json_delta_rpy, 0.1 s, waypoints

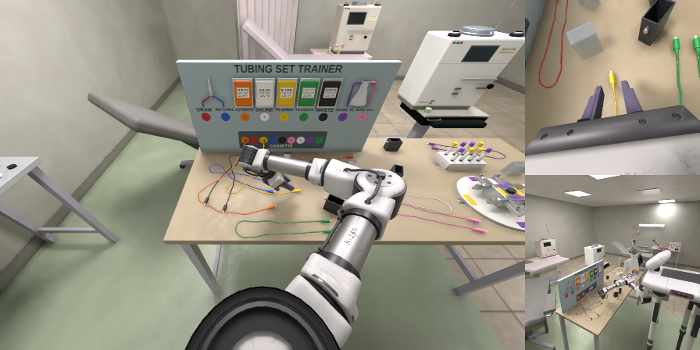R 760 -104 65, 17 -65 -74, -97 -26 0, 32. Base. Head 0 45. Camera 251 0 625, 71 0 -71, 0 -100 0

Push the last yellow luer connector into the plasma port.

{"arm": {"position": {"x": 9.5, "y": -24.0, "z": -26.1}}, "base": {"forward": -0.3, "left": 0.5, "turn_left": 0.0}, "head": {"pan": 0.1, "tilt": 0.0}}
